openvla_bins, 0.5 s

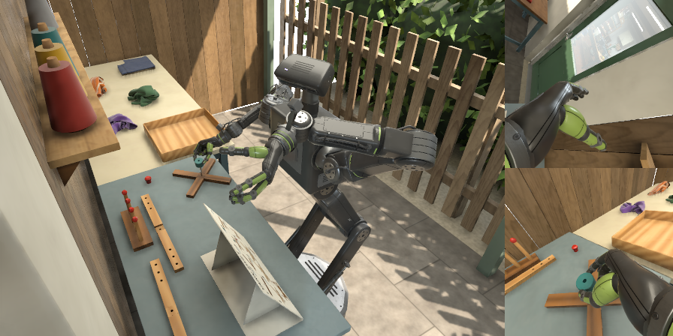R -253 -38 1780, -38 92 -8, -85 -31 43, 21, tips 15 22 124, 16 70 125, 7 45 63, -11 43 56, -22 41 51. L -51 8 822, -97 18 -16, -24 -81 54, 96, tips 15 12 123, 21 -106 124, 4 -106 125, -13 -107 122, -28 -104 102. Base. Camera 1151, -2 -80 -60

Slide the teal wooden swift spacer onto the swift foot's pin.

128 126 127 128 128 128 17 128 128 128 128 128 128 128 128 128 128 128 128 128 128 128 128 128 128 128 128 128 255 128 128 128 128 128 128 128 128 128 128 128 128 128 128 128 128 128 128
